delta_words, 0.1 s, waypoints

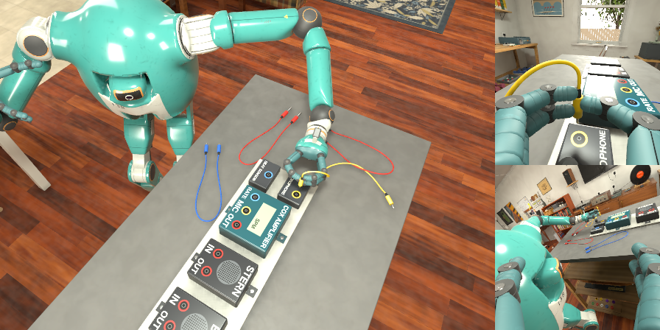R -552 585 659, 99 13 -2, -7 40 -91, 126, tips 0 -75 146, 12 74 147, -12 74 147. L 151 738 484, -34 8 -94, -94 2 35, 3, tips 0 11 129, 12 -8 130, -12 -10 131. Base. Camera 849, 1 81 59, 100 -1 0

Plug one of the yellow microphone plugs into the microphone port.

L down 15 tipaway 0 close 3t500478481i500518487m500520486 B500500500
